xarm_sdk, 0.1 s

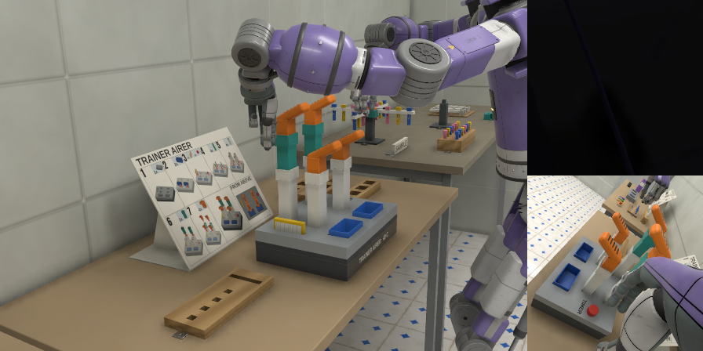R 352 -140 320, 0 -1 -100, 41 91 -1, 45, tips 15 16 124, 24 76 125, 7 77 125, -10 40 66. L 531 366 333, 0 0 -100, -19 98 0, 20, tips 15 -29 124, 23 -64 126, 6 -64 125, -10 -40 66. Base. Camera 299 1413 563, 22 -94 -27, -98 -22 -4
right.set_servo_cartesian([351.9, -139.6, 320.4, -179.7, 0.3, 155.8])
right.set_gripper_position(399)
right.move_thumb(14.8, 16.5, 124.2)
right.move_index(24.1, 76.1, 125.3)
right.move_middle(6.9, 76.9, 125.3)
right.move_ring(-9.8, 40.4, 66.0)
left.set_servo_cartesian([530.8, 366.0, 332.7, -179.9, 0.0, -169.2])
left.set_gripper_position(178)
left.move_thumb(15.0, -29.2, 124.3)
left.move_index(23.4, -64.4, 125.5)
left.move_middle(6.4, -64.2, 124.9)
left.move_ring(-9.9, -39.8, 66.1)
base.move(0.0, 0.0, 0.0)

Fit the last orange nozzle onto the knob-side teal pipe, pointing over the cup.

right.set_servo_cartesian([350.8, -142.3, 303.0, -179.6, 0.3, 155.9])
right.set_gripper_position(402)
right.move_thumb(14.9, 16.6, 124.2)
right.move_middle(6.8, 77.1, 125.3)
right.move_ring(-9.8, 40.4, 66.1)
left.set_servo_cartesian([531.1, 366.2, 332.4, -179.9, 0.0, -169.2])
left.set_gripper_position(181)
left.move_thumb(15.2, -29.1, 124.3)
left.move_middle(6.4, -64.8, 125.7)
left.move_ring(-9.7, -40.1, 65.7)
base.move(0.0, 0.1, 0.0)
